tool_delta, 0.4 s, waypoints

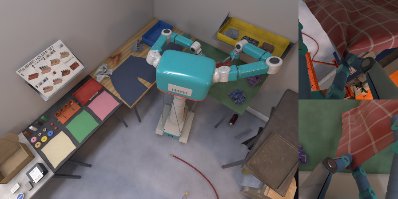R 655 1244 1000, -2 100 9, -20 -9 97, 0, tips 0 -2 124, 75 0 122, 0 10 127, -75 0 122. L 410 1243 962, 49 82 -28, 56 -6 82, 0, tips 0 3 124, 83 0 119, 0 -5 127, -83 0 119. Base. Camera 2350, -7 89 45, 100 8 0

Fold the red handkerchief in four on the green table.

R500500500500500500500t500514491i500500500m500475484r500500500 L500500500500500500500t500486491i502500499m500524486r499500498 B500500500
